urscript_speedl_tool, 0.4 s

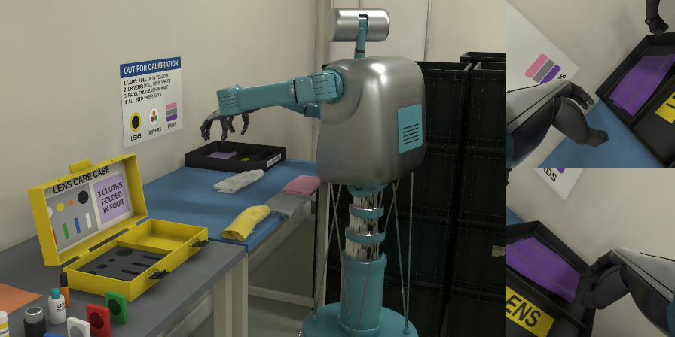R -66 515 2558, -13 99 6, -91 -14 39, 34, tips 15 22 124, 21 71 125, 4 71 125. L -151 500 2328, -7 100 4, 85 9 -53, 60, tips 15 -9 124, 21 -84 125, 4 -84 125. Base. Camera 1462, 0 26 97, 100 -1 0

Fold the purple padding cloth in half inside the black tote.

speedl(in_tool([0.000, 0.000, 0.000, 0.00, 0.00, 0.00]), a=5) # right
rq_move(166) # right
set_thumb([0.000, 0.000, 0.000]) # right
set_index([0.000, 0.000, 0.000]) # right
set_middle([0.000, 0.000, 0.000]) # right
speedl(in_tool([0.000, 0.000, 0.000, 0.00, 0.00, 0.00]), a=5) # left
rq_move(95) # left
set_thumb([0.000, 0.000, 0.000]) # left
set_index([0.000, 0.000, 0.000]) # left
set_middle([0.000, 0.000, 0.000]) # left
set_base([-0.007, 0.013, 0.346])
